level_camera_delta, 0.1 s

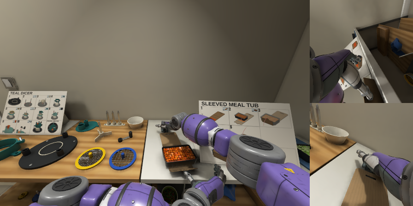R 57 436 563, -24 97 4, -9 -6 99, 0, tips 65 96 80, 23 81 105, 5 85 112, -13 79 106. L 183 401 288, 7 34 94, -100 7 5, 96, tips 15 12 123, 21 -106 124, 4 -106 125, -13 -107 122. Base. Camera 1318, 0 34 94, 100 0 0

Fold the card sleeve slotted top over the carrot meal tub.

R499502497499500501500t500500500i500500500m500500501r500500500 L500500500t500500500i500500500m500500500 B500500500
